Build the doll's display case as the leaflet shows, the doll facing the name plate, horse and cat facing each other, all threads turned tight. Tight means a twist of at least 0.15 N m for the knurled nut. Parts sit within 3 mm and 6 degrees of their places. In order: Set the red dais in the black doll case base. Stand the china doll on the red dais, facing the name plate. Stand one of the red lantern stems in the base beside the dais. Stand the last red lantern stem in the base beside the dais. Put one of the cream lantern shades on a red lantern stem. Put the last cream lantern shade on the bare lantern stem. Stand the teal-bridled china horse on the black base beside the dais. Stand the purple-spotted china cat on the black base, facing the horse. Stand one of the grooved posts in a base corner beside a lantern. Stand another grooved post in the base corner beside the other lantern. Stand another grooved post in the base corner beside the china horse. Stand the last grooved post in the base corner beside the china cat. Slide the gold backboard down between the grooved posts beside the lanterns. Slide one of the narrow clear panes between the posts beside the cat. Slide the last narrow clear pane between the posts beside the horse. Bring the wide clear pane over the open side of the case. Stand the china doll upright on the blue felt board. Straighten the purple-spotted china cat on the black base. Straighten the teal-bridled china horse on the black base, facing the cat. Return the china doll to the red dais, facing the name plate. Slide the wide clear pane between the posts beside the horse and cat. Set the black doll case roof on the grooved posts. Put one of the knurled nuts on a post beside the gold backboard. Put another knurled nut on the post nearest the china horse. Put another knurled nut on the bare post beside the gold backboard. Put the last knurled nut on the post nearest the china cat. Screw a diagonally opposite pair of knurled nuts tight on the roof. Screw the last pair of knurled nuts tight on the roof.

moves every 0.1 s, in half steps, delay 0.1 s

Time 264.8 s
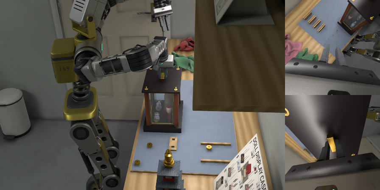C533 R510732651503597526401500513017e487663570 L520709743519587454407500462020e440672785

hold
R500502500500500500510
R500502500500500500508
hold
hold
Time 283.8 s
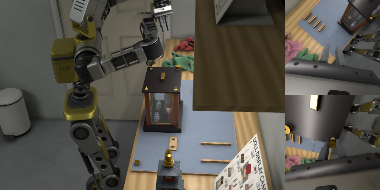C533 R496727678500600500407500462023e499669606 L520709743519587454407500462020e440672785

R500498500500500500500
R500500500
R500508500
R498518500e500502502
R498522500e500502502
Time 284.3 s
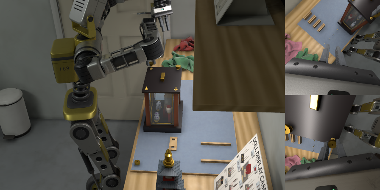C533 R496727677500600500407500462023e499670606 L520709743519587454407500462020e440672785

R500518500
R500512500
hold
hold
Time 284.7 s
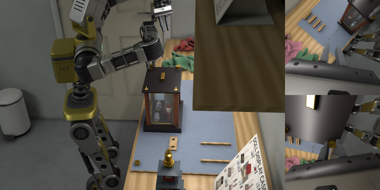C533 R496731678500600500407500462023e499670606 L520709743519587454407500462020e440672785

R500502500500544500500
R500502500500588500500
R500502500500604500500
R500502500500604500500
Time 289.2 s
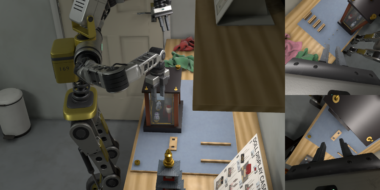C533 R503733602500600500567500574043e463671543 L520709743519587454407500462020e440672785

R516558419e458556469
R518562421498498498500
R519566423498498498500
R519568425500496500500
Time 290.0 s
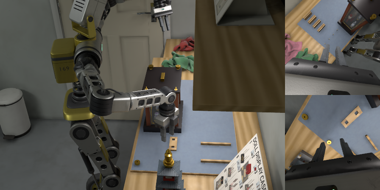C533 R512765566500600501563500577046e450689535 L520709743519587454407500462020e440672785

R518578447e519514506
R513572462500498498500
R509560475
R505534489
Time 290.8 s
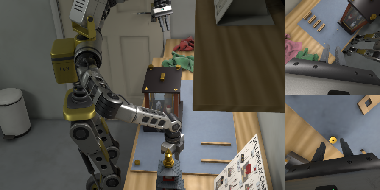C533 R515784555500600500562500579046e456693537 L520709743519587454407500462020e440672785

R502528502
R500534502e511516507
R500530500
R500520500
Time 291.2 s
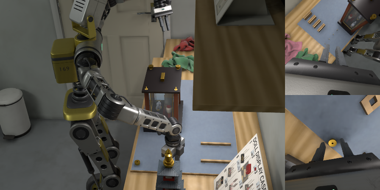C533 R515791555500600500562500579046e458695538 L520709743519587454407500462020e440672785

hold
hold
R500498500500500500460
R500500500500500500460
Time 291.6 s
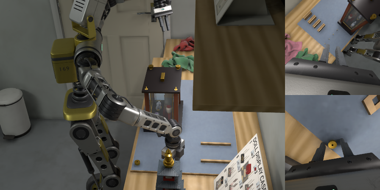C533 R516792555500600500562500579045e459695538 L520709743519587454407500462020e440672785

R500500500500500500468
hold
hold
hold
R500468500500494500500
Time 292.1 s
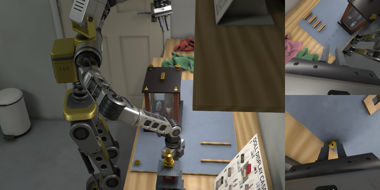C533 R516792555500600500562500579023e459695538 L520709743519587454407500462020e440672785

R500434500500486500500
R500412502500476500500
R501404506500468500500
R503400510500464500500
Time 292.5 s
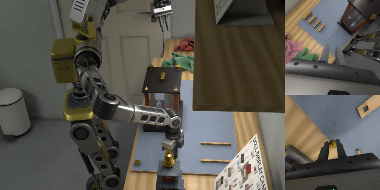C533 R516777555500600500550500586023e454693536 L520709743519587454407500462020e440672785

R503400512500464502500
R504404516500464502500
R505406522500462500500
R506408530500462500500
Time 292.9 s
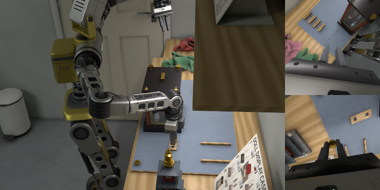C533 R517752559501600500520500598023e449689534 L520709743519587454407500462020e440672785

R509412537500464500500e521476509
R512416545500464500500
R513420553500464500500
R514428565500464502500
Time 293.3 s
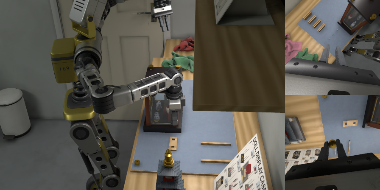C533 R519735567501600500496500600023e452685535 L520709743519587454407500462020e440672785

R515434575500464502500
R516440581500464500500
R514446583500464500500e551464536
R512456581500464500500e545464537
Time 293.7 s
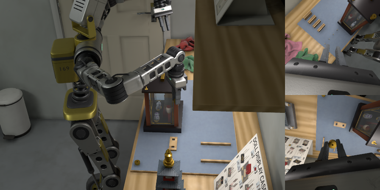C533 R522721584500600500468500595023e463679541 L520709743519587454407500462020e440672785

R510464575500464500500e541468537
R507472570502464500500
R504480562502464500500
R503492554500462500500
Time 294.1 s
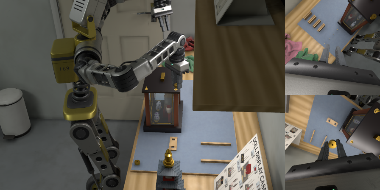C533 R524713600500600500443500582023e472672549 L520709743519587454407500462020e440672785

R502498548500462500500
R502502544500464500500
R499506540500464500500
R498512534502464500500
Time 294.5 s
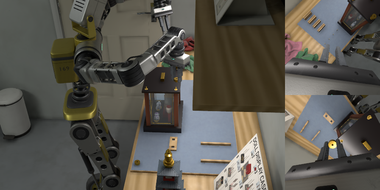C533 R524713612500600500420500559023e479670557 L520709743519587454407500462020e440672785

R500516532502464500500
R502518530500464500500
R502520528500464500500
R499524526500464500500
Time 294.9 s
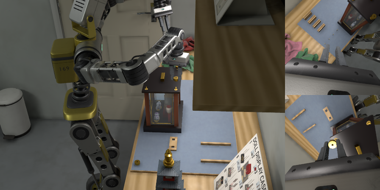C533 R524717618500600500407500538023e482671559 L520709743519587454407500462020e440672785

R499530524500466500500e512504513
R500538518500474500500
R500540512500482498500
R499526506 L500500500
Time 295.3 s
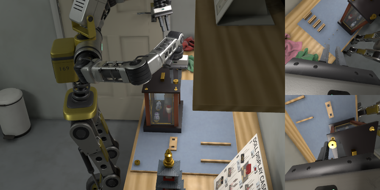C533 R524724623500600500401500516023e485673562 L520709743519587454407500462020e440672785

hold
R500500500
hold
R500502498
R500510498
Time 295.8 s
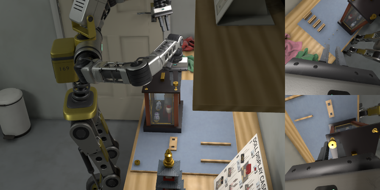C533 R524726623501600500401501514023e486674562 L520709743519587454407500462020e440672785

R500518500
R500520500
R500518500
R500512500
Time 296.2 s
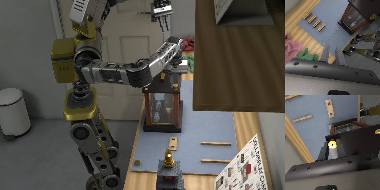C533 R524730623501600500401501514023e486676562 L520709743519587454407500462020e440672785

hold
hold
R498500500500544502500
R498500500500588502500
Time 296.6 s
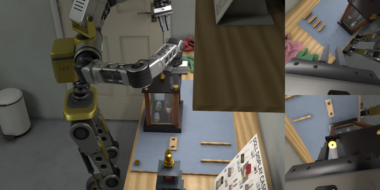C533 R524731623501600500402501518023e486676562 L520709743519587454407500462020e440672785

R498500500500602500500e498492500
R500500498500604500500
R500500498500604502500
R500500498502604500500e496486501
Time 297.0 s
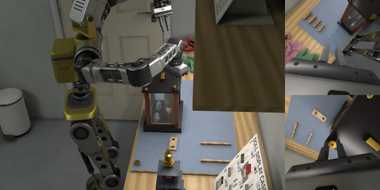C533 R524731623500600500443500582023e486675562 L520709743519587454407500462020e440672785

R500500498502604500500
R500500498500606500500
R500500498500606500500
R500500498500604500500
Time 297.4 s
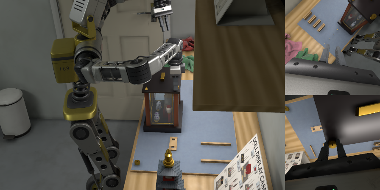C533 R524731623501600500519500598023e485673562 L520709743519587454407500462020e440672785

R500500498500604500500e496488501
R500500498502604500500
R500500498502606500500
R499500496500598500500
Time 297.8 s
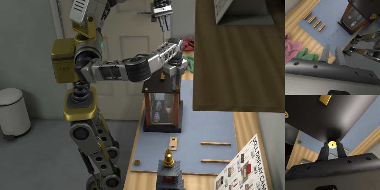C533 R524731623500600500589500546023e485671563 L520709743519587454407500462020e440672785

R499500496500560500500
R499500496500522500500
hold
hold
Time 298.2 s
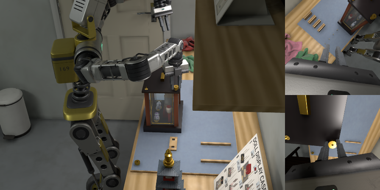C533 R524731624500600500598500520023e485670563 L520709743519587454407500462020e440672785

R499500496500498500513
hold
hold
hold
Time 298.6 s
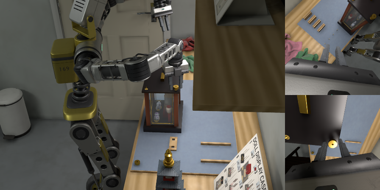C533 R524731623500600500598500521036e484670563 L520709743519587454407500462020e440672785

hold
hold
hold
R499472496
R499448490e488474498
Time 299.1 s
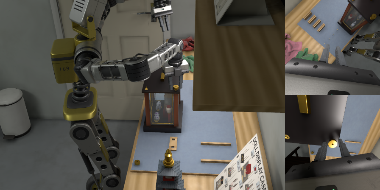C533 R524730623500600500598500521036e484670563 L520709743519587454407500462020e440672785

R499448474498498500500
R498462454496496501503
R502486433498494500500
R502508421498490498500
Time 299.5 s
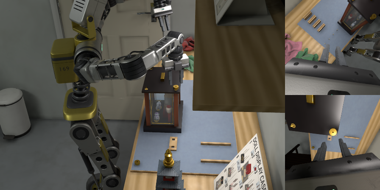C533 R524720615500600499597500523039e481666560 L520709743519587454407500462020e440672785

R503532415498486500500
R501548415500484500503
R498560418500484500500
R490566423500484500500
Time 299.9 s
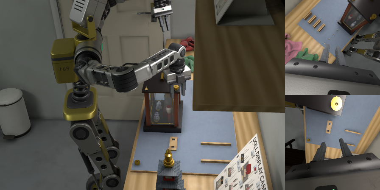C533 R524728597501600499594500534042e472673549 L520709743519587454407500462020e440672785

R481570428500484500500
R471572433500482500500
R462572440500480500500
R453572449500480500503
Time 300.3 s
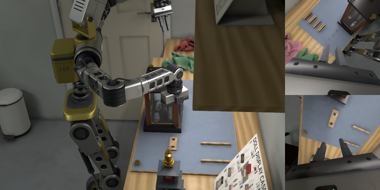C533 R518746579501600499588500548042e459684538 L520709743519587454407500462020e440672785

R444572457500480500500
R437570462500480502500
R431568468500480502500
R428566473500480500500
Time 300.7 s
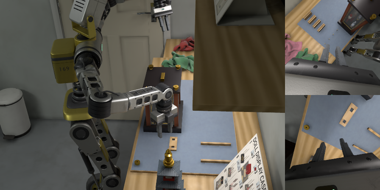C533 R506760572500600499580500559045e449689534 L520709743519587454407500462020e440672785

R425564477500480500500
R421562482500480500500
R419560484500480500500
R422556486500482500500
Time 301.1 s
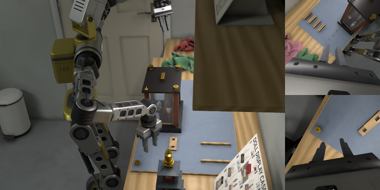C533 R489774567500600500570500571045e433694531 L520709743519587454407500462020e440672785

R430548489500484502500
R445538493500488502500
R469520496500494500500
hold
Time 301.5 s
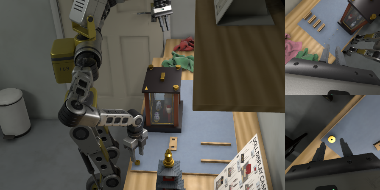C533 R475784565500600500562500579045e422694531 L520709743519587454407500462020e440672785

hold
hold
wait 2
R502500500
hold
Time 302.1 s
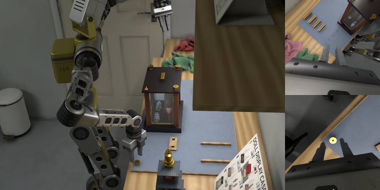C533 R475784565500600500562500579045e421694531 L520709743519587454407500462020e440672785

hold
hold
R502516500e518490496
R502530500e532490498
R502536500
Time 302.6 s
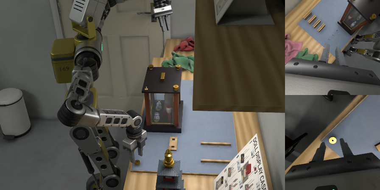C533 R475785565500600500562500579045e423693531 L520709743519587454407500462020e440672785

R500532500
R498518500
hold
hold
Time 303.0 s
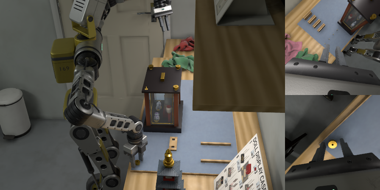C533 R475792565500600500562500579045e429693531 L520709743519587454407500462020e440672785

R500500500500500500460
R502500500500500500460
R502500500500500500466
hold
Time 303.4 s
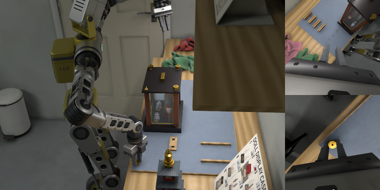C533 R475792565500600500562500579023e429693531 L520709743519587454407500462020e440672785

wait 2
R500484500500496500500
R500470500500490500500
R500472500500482500500
R500480502500474500500
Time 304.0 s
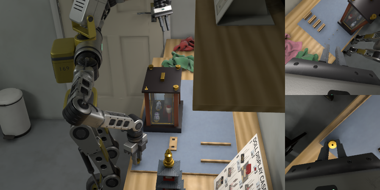C533 R475788565500600500559500581023e426693531 L520709743519587454407500462020e440672785

R503478506500466500500
R507472507500464502500
R509466509500464502500
R512458513502462502500
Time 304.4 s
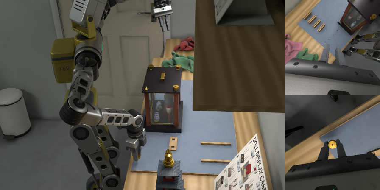C533 R476783566500600500538500592023e424692531 L520709743519587454407500462020e440672785

R516448516502462502500
R519440520500462500500
R523430525500464502500
R526422527500464502500
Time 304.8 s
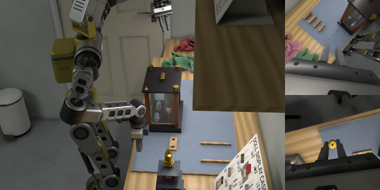C533 R480772569499600500510500600023e424692531 L520709743519587454407500462020e440672785

R528414531500462502500
R528412533498462502500
R526414531498464502500
R524420529500464502500
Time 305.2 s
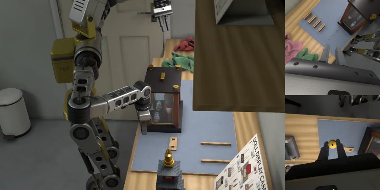C533 R486753576498600499481500598023e431692531 L520709743519587454407500462020e440672785

R519432526500464500500
R515442522500464500500
R511448521500464500500
R509454521500462500500
